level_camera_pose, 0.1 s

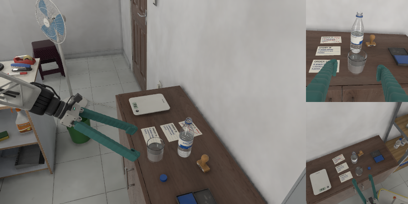R -70 712 676, 79 61 10, 13 0 -99, 125. Camera 829, 1 59 81, 100 -2 0
R482678419579561510513500401125

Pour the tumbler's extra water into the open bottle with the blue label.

R484681419578562510513500401125
